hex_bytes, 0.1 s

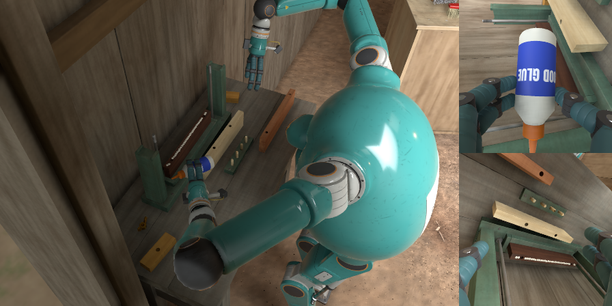R 67 913 1130, -17 92 -36, 12 -34 -93, 110, tips 0 -64 146, 12 63 147, -12 63 147. L -114 991 796, -19 20 96, -3 98 -21, 38, tips 0 28 145, 12 -27 146, -12 -27 147. Base. Camera 1162, 0 75 66, 100 0 0

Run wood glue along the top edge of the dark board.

8008008008008008002118008008008008008008008008008078407867DB8138E5D0A800800800800800800800800800800800800
